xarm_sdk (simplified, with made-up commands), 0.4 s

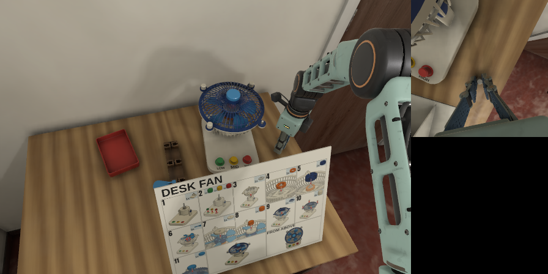R 580 -153 27, -1 1 -100, 63 -77 -1, 16. Base. Camera 124 242 807, 56 -16 -81, -21 -98 4
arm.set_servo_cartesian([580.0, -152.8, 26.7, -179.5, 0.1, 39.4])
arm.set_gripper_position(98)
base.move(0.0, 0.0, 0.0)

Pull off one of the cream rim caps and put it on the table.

arm.set_servo_cartesian([580.0, -152.8, 20.7, -179.6, 0.0, 39.4])
arm.set_gripper_position(222)
base.move(0.0, 0.1, 0.0)
